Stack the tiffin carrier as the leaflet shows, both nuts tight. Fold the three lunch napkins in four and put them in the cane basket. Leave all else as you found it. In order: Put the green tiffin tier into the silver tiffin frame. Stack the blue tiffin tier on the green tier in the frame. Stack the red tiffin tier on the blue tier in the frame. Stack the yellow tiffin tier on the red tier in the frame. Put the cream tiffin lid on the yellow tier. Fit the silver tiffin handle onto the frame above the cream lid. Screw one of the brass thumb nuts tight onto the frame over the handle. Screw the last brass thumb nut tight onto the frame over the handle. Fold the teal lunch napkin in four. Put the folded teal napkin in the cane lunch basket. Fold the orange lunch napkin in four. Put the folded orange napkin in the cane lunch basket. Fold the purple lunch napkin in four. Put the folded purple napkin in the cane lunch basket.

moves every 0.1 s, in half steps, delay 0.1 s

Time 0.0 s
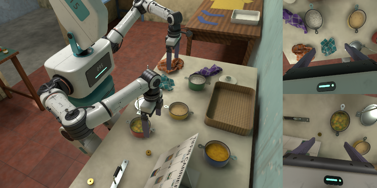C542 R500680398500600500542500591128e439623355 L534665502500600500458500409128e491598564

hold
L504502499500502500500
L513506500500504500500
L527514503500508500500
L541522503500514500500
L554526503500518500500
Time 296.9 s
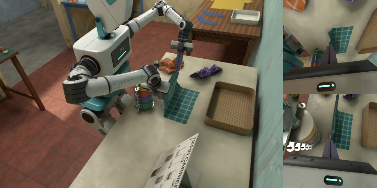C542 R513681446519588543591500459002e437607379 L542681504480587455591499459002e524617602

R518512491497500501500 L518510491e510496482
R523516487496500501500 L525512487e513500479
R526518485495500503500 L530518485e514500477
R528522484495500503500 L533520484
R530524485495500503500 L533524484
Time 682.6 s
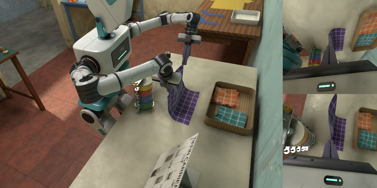C542 R523672446519589541591500459002e445610381 L550673505480587454591499459002e528636599

R483540507e494514492 L485540508
R487534506e496510494 L487536506
R492526504e497506497 L492526504
R496516501 L495516503
R497506501
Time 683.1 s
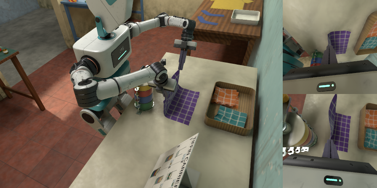C542 R520681448518589541591500459002e444612380 L547681507480587454591499459002e526639603

hold
R500500500 L500500500
hold
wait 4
R503502497 L505502497
R508506494 L510504495
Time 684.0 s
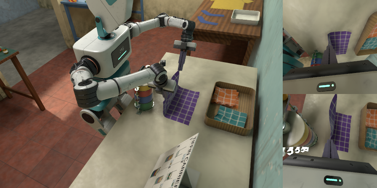C542 R520681448518589541591500459002e444613380 L547682507480587454591499459002e526639603

R516510491 L516510491e508496488
R523514487498500499500 L521514488
R527518484 L526518485
R527522484497502501500 L528522484
R527524484 L528522484
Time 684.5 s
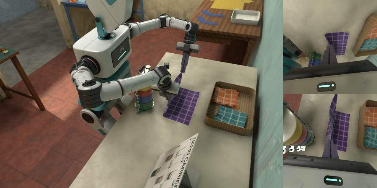C542 R525685444518590541591500459002e449615381 L552685504480587454591500459002e529640598

R527524484498500499500 L528524484
R527526482498500499500 L527526484
R527528482497500501500 L527526484
R527528482 L528528484
R527530484498500499500 L528530484
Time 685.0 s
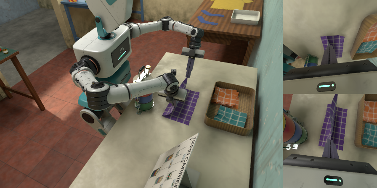C542 R533692440517590539591501459002e454619383 L560692499480587454591500459002e533642591

R527532484496502499500 L526530485
R527532484 L526530485
R524532485497500501500 L526530485
R524532485 L524532485
R523532487 L524532485
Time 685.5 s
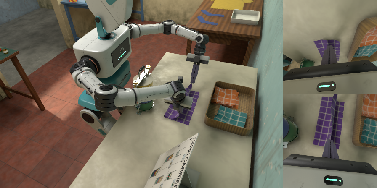C542 R540701435516591537591500459002e460624385 L567701495479587454591500458002e535646584

R524532485498500499500 L523532487
R521532486e521510513 L521530488
R518530489497502501500e517510512 L518528489
R513520492e512510508 L513520492
R506514494498500499500 L508514494
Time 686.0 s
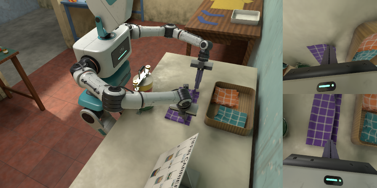C542 R546710432516592536591501459002e465628388 L573709492480587454591500459002e537649578

R503506497
hold
hold
L502500501
R503500499500500500510 L503500499500500500510
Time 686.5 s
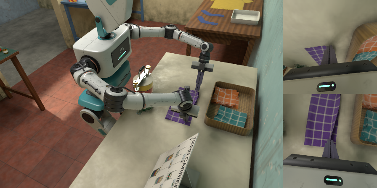C542 R546711431516592535591500459002e465629388 L574710491480587454591499459002e537650577

R505500497500500500508 L505500497500500500508
R508500496500500500518 L508498496500500500518
R509498497 L508498496
R509498497500500500518 L508498496500500500521
R508498496 L509498497
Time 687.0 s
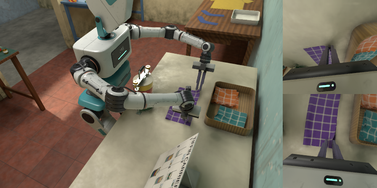C542 R548711430516592535591500459030e467629390 L576710490480587454591499459030e537650575

R508498496500500500510 L509498497500500500510
R508498496 L508498496
R507498498 L505498497
L503498499
R500496500 L502498501501502498500
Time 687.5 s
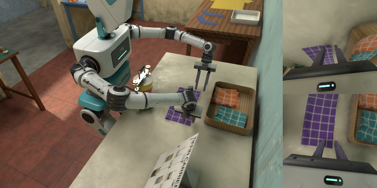C542 R550710430516592535591500459040e468630391 L578710490480587454591499459040e538649573

R499492497502500501500 L500496500501506498500
R499484496503502499500 L500492500501510496500
R497476495503502497500 L501486503504516495500
R495464496506502496500 L501482504504524493500e504478482
R494458494508504496500 L498480506503528491500
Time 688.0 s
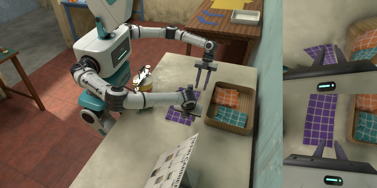C542 R549703428519590538591499458040e465628388 L578706490478589460583496445040e539646570

R490456492507504498503 L498478506504528489500
R487454494507502498500 L496480505506530489500
R486454491506504496500 L494482506506530489500
R484454491506504496500 L492484506504530489500
R482454490508502496500 L492484506504532489500
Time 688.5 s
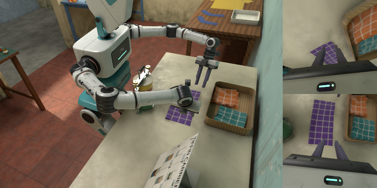C542 R546692426523588542589499455043e457624383 L576701492477592469566491425040e539642566

R482458490508502496500 L492486506506532489500
R481458487508504496500e469484485 L492488504503530491500
R479458487507504498500 L491488503503530491500
R477458486507504498503 L488490504506530489500
R475462485508502496500 L486492504506530489500
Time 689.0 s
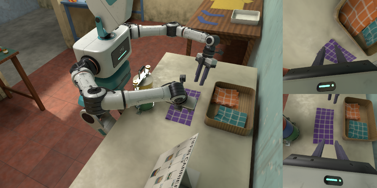C542 R540680423527584548587499451043e448621379 L574698493479596480539489409040e540639564

R476462484508502496500 L486494504504530489500
R476464484507504498500 L486496504504530489500
R477466482505504497500 L488498504504530489500e501488503
R475466479506502496500 L486498504503530491500e501484498
R473468479508502496500 L484500503505530491500e500492500
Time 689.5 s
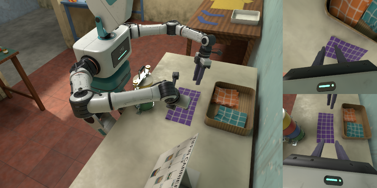C542 R533670418532579552586499449046e437620375 L570697494485598489510490401040e540636565

R473472479508504496503 L483502501506532489500e501498498
R477474475508504496500 L483504501504532489500e501500503
R475476473508502496500 L485506501504530489500e498496506
R475478473507502498500 L485508501503530491500
R476480471507504498500 L483508501503530491500
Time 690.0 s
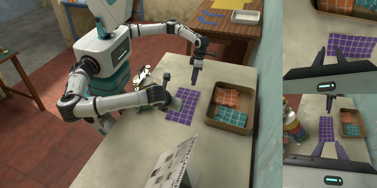C542 R526663411536574556584500446049e427622372 L565698494493600496479495402040e540636565

R480482472505504497500 L485508501503526491500
R481488475505502497500 L487510500505524491500
R485492480503502497500 L492508499504518493500
R492496487503502499500 L494506500501512496500
R496498492 L497504501501506498500
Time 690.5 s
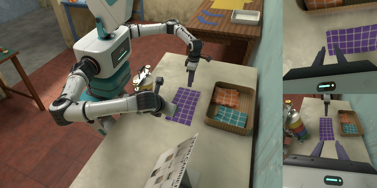C542 R522659404540571558583500444049e421624371 L562700494501600500460500409040e540636566

hold
hold
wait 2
L498506499
L498512499499500502505
L498526499497500501500
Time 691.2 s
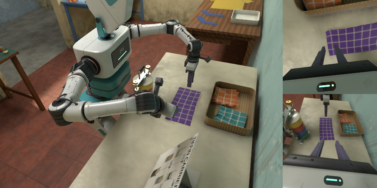C542 R522659404539571558583500444049e421624371 L562702494500600500459500409040e540637566

L497536497497500501507
L496538499
L497536497498500499500
L498530499
L500522500
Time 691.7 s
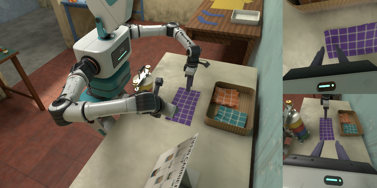C542 R522659404539571558583500444049e421624371 L561711494500600499459499409047e539642567

L500516500
L500512500
L500508500
L500506500
hold
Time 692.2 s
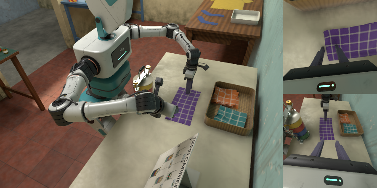C542 R522659404539571558583500444049e421624371 L561714494500600498459498409047e539643567

L500504500499500502496
L499504497
L497504495500500500492
L497504495
L497504497500500500495e500492500
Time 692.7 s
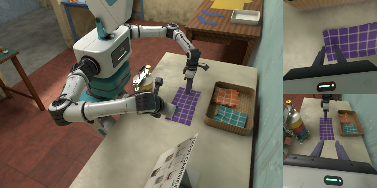C542 R522659404539571558583500444049e421624371 L561714493499600497459497409034e539643566

L497504497e500492500
L497504497500500500496e500498500
Re498496499 L497504495e501506496
L497504495500500500495e500506494
Le499504496
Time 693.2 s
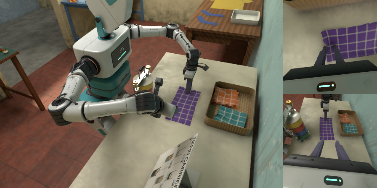C542 R522659404539571558583500444049e421623371 L560714492499600497459497409025e539643566

L497504497499500502496
L497504495
L497504495500500500495
L497504495
L497504495500500500496
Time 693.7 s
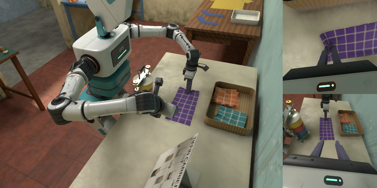C542 R522659404539571558583500444049e421623371 L560714491499600496459496409017e539643565

L497504495
L497504497500500500494
L496504494500500500494
L496506494
L496506494
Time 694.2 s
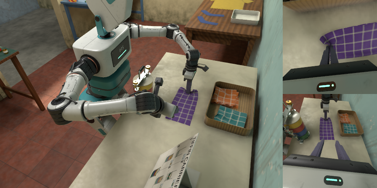C542 R522659404539571558583500444049e421623371 L559714489499600496459496409005e539643564

hold
hold
L498504499
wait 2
L497500497
L496492494
R500500500 L495480490500500500495
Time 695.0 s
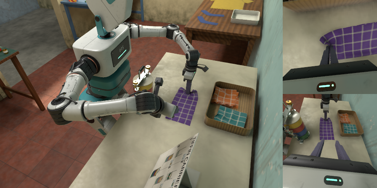C542 R522659404539571558583500444049e421623371 L559714488499600496459496409004e539643563

L494470485498500499500
L493464483
L490462480
L489462475
L490462473
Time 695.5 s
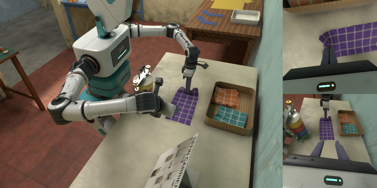C542 R522659404539571558583500444049e421623371 L557705484499600495459495409002e540639559

L489462471
L487460468498500499500
L485462468
L484464467
L484464465501500498500
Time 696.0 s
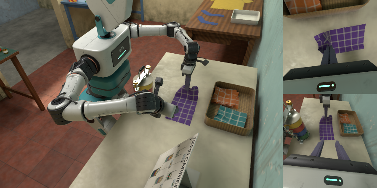C542 R522659404539571558583500444049e421623371 L553694475500600495459495409002e540634551

L485468463e494478466
L485470463498500499500e494478468
L486474466e493480470
L490482473e494490473
L491490482e496494480
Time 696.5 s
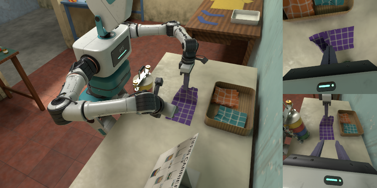C542 R522659404539571558583500444049e421623371 L549686466500600494459495409002e538629542

L495496490
hold
hold
hold
hold
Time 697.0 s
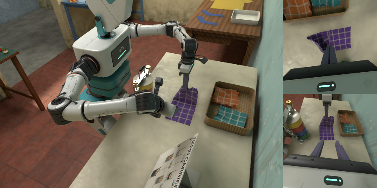C542 R522659404539571558583500444049e421623371 L548685464500600494459495409002e538629541

hold
hold
hold
hold
hold
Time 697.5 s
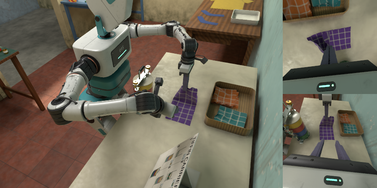C542 R522659404539571558583500444049e421623371 L548685464500600494459495409002e538629541

hold
hold
hold
hold
hold
